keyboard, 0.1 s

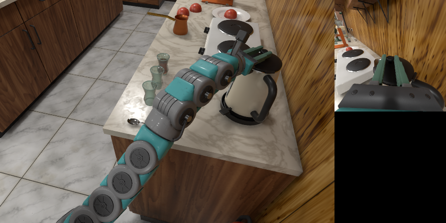R 315 347 601, 79 8 61, 60 8 -79, 23. Camera 1489, 3 72 69, 100 -4 0

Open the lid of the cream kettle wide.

> r4 s2 i2 q1 j1 x2
